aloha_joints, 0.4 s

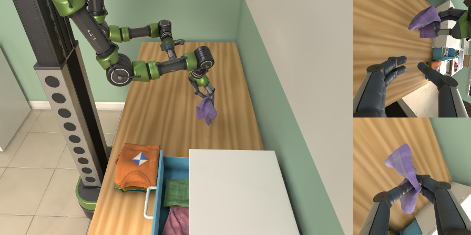R joints -14 14 83 20 -105 41, 573 -75 966, 40 -1 -92, 82 -44 36, 0, tips 0 -4 141, 12 8 145, -12 9 145. L joints 15 -15 106 81 -95 74, 414 104 1021, 29 -62 -73, -7 -78 63, 22, tips 0 20 146, 12 -19 147, -12 -19 146. Torso joints 803. Base. Camera 470 -1089 1765, -3 74 -67, 100 3 -1
[0.270, -0.263, 1.850, 1.414, -1.660, 1.293, 0.18, 0.000, 0.020, 0.146, 0.012, -0.019, 0.147, -0.012, -0.019, 0.146, -0.247, 0.251, 1.446, 0.342, -1.839, 0.713, 0.00, 0.000, -0.004, 0.141, 0.012, 0.008, 0.145, -0.012, 0.009, 0.145, 0.803, 0.000, 0.000, 0.000]

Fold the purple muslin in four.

[0.270, -0.263, 1.850, 1.414, -1.660, 1.293, 0.18, 0.000, 0.021, 0.146, 0.012, -0.019, 0.147, -0.012, -0.020, 0.146, -0.286, 0.263, 1.416, 0.163, -1.868, 0.453, 0.00, 0.000, 0.008, 0.134, 0.012, -0.005, 0.139, -0.012, -0.005, 0.139, 0.803, 0.000, 0.000, 0.000]
